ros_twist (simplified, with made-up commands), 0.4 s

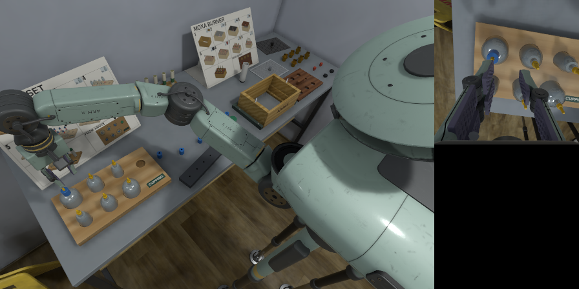R 661 445 988, 0 0 -100, 17 -99 0, 33. Base. Camera 164 408 1610, 39 -48 -79, -68 -73 11

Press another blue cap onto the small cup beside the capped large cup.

twist: {linear: {x: -0.008, y: -0.223, z: -0.011}, angular: {x: -0.01, y: 0.00, z: -0.10}}
gripper: {position: 0.033}
cmd_vel: {linear: {x: 0.000, y: 0.000}, angular: {z: 0.000}}
